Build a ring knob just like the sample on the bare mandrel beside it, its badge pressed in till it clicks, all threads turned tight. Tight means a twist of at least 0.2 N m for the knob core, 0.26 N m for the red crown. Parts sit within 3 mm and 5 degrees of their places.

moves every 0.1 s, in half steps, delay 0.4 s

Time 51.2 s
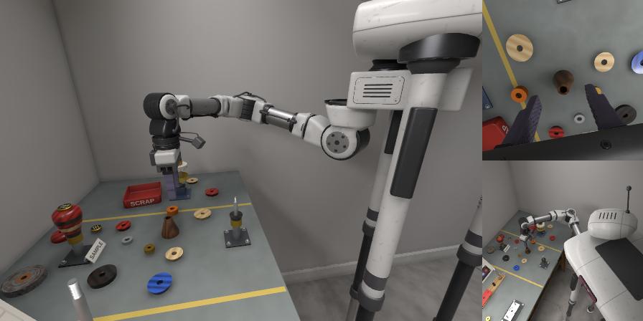C520 R450576385500600500520500402058e505526457

R399528515500470502500
R407544514500472502500
R432564510502480502500
R459576506502488502500
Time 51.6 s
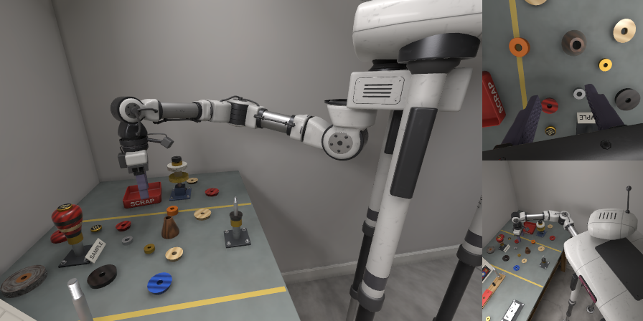C520 R427578389500600500543500410058e497529446

R479564503
R492544501
R500522500
hold
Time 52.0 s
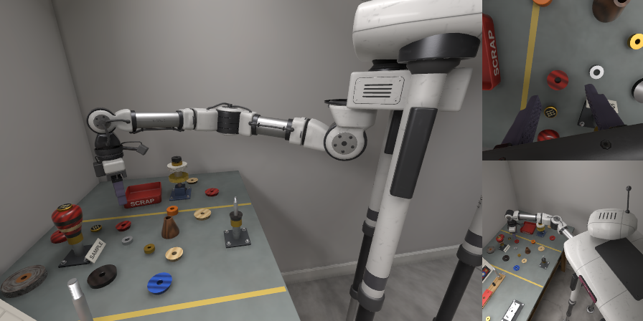C520 R408586392501600500560500420058e489534431

hold
hold
R498516500
R498534500
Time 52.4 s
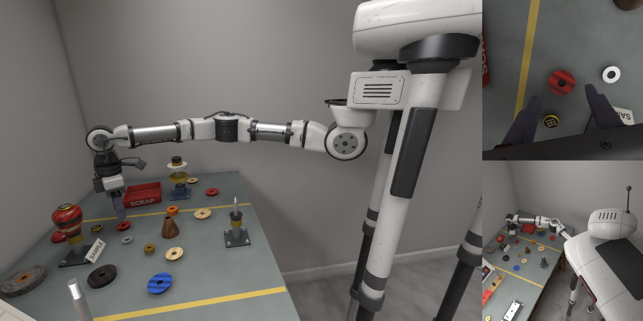C520 R406596392500600501562501421058e488539429

R498548500
R500552500
R500542500
R500528500
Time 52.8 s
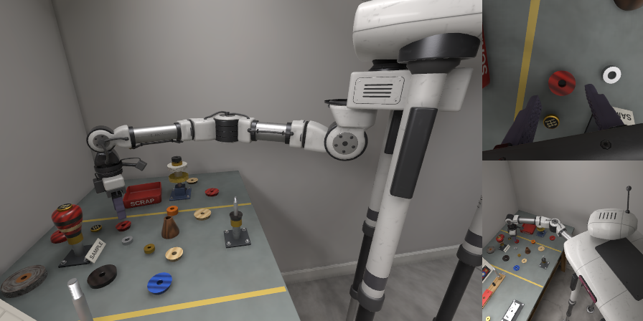C520 R406597392500600501562501421058e488540429

R500512500
R500504500
R500500500500500502500
R500500500500500502477
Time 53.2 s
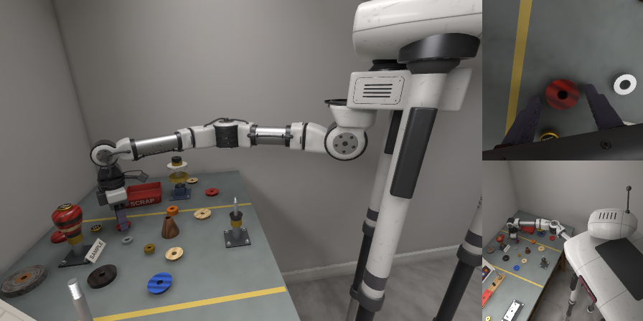C520 R405607392500600501562501421058e488545429

hold
hold
hold
hold
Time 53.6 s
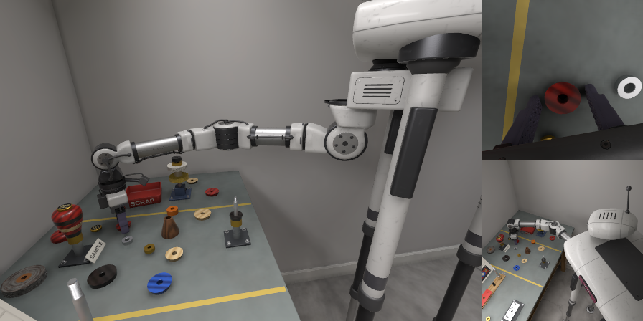C520 R405609392499600501562501421058e488546429

hold
hold
hold
hold
